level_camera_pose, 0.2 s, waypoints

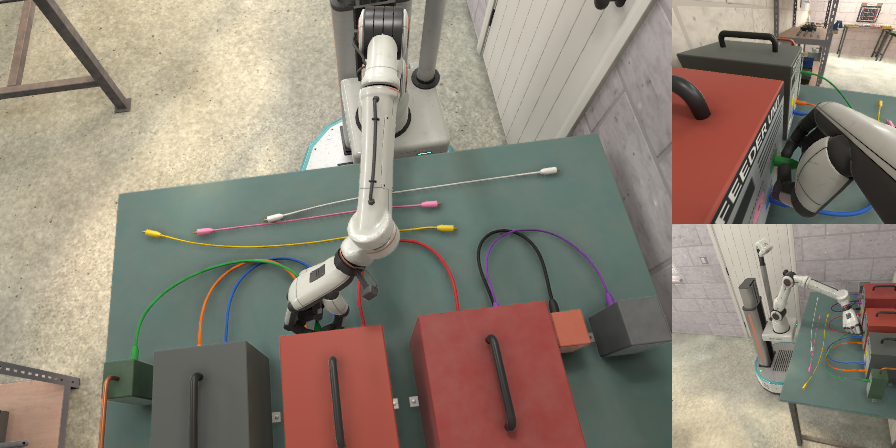R -118 1113 213, 2 85 -53, -100 0 -4, 0, tips 22 51 154, 26 81 156, 9 64 89, -15 61 79, -31 60 72. Base. Camera 2021, -7 92 40, 100 7 0
R470778303502585447400500496000t500500500i500500500m500500500r500500500l500500500 B500500500

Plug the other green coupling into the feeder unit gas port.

R471778301502585447400500495000t505515493i503484491m500499501r500501500l501499500
